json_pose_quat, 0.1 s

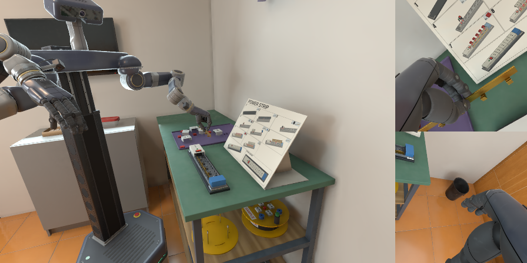R 322 -260 313, 0 0 -100, 98 17 0, 96, tips 15 -12 123, 21 106 124, 4 106 125, -13 107 122, -28 104 102. L 429 342 123, 9 9 -99, -73 -67 -13, 0, tips 15 -41 124, 24 -52 125, 6 -52 125, -10 -42 56, -22 -42 51. Base. Camera 911 -516 454, -50 80 -33, 86 51 -6
{"right": {"position": [0.322, -0.260, 0.313], "rotation": [0.000, 0.643, 0.766, 0.001], "gripper": 0.096, "thumb": [0.015, -0.012, 0.123], "index": [0.021, 0.106, 0.124], "middle": [0.004, 0.106, 0.125], "ring": [-0.013, 0.107, 0.122], "little": [-0.028, 0.104, 0.102]}, "left": {"position": [0.429, 0.342, 0.123], "rotation": [0.060, -0.914, 0.400, -0.025], "gripper": 0.000, "thumb": [0.015, -0.041, 0.124], "index": [0.024, -0.052, 0.125], "middle": [0.006, -0.052, 0.125], "ring": [-0.010, -0.042, 0.056], "little": [-0.022, -0.042, 0.051]}, "base": [0.000, 0.000, 0.000]}

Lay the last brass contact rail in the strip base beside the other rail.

{"left": {"position": [0.449, 0.293, 0.122], "rotation": [0.060, -0.913, 0.403, -0.020], "thumb": [0.021, -0.077, 0.103], "index": [0.018, -0.033, 0.115], "middle": [0.005, -0.033, 0.114]}}
